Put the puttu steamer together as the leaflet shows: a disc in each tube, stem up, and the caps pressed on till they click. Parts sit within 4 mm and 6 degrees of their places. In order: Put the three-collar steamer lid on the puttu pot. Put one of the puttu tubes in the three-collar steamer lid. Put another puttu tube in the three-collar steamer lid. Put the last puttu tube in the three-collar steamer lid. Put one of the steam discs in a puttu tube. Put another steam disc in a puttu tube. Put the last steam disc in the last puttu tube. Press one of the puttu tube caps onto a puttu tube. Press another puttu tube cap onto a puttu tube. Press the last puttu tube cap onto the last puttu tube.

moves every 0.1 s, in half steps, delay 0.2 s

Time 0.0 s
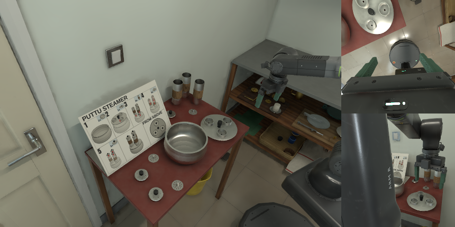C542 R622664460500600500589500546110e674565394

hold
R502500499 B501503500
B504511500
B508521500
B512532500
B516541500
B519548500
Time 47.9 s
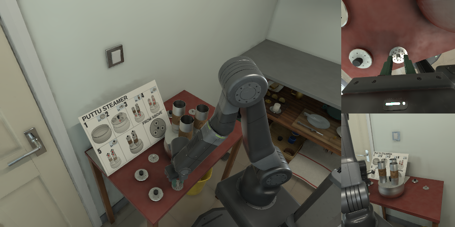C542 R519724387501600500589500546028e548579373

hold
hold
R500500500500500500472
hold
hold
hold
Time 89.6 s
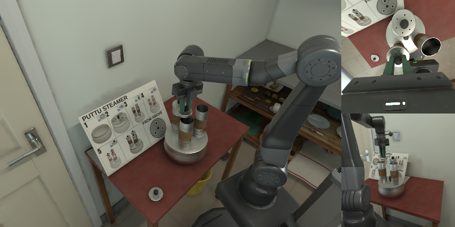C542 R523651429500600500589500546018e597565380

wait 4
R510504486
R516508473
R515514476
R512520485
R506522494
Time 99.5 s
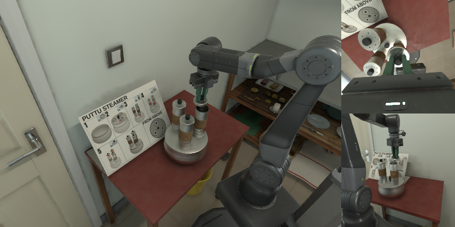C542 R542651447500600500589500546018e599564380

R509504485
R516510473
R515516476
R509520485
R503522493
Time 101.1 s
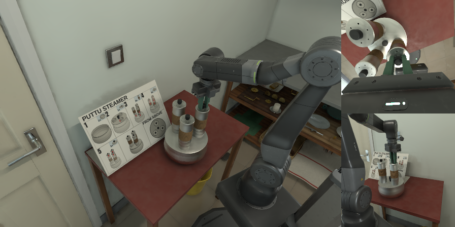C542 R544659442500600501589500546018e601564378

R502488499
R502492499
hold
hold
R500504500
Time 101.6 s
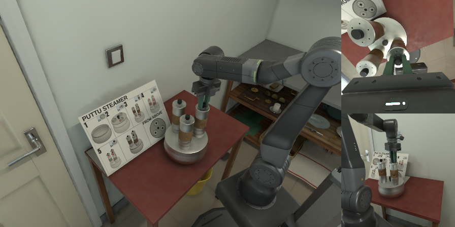C542 R544658442500600500589500546018e601564378

R500508500500500500516
hold
R502500499
R502500499
R502498499
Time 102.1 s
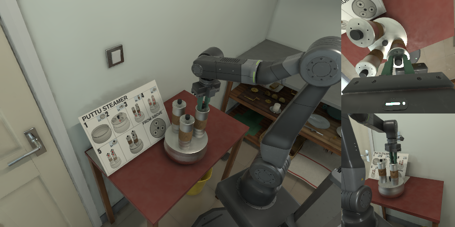C542 R544659442500600500589500546034e601564378

R500482500
R503462501500500500536
R512444507
R523436514
R546446530
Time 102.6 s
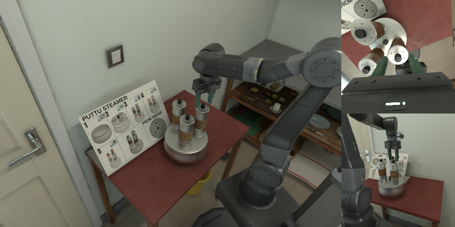C542 R545651443500600500589500546070e603564377

R568462546
R583478553
R583488553
R566494543
R546496530
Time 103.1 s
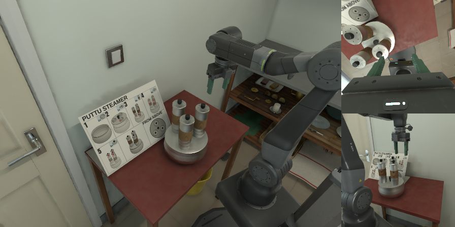C542 R563642454499600500589501546070e604564374

R524498515
hold
hold
hold
hold
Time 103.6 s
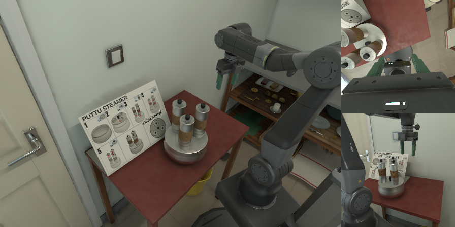C542 R569641459500600500589500546070e604564375

hold
hold
hold
hold
hold
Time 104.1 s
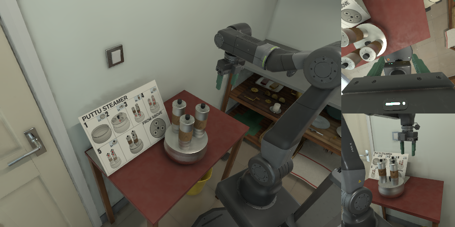C542 R569641458500600500589500546070e604564375

hold
hold
hold
hold
hold
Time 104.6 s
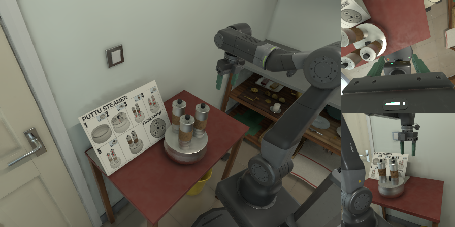C542 R569641458500600500589500546070e604564375

done
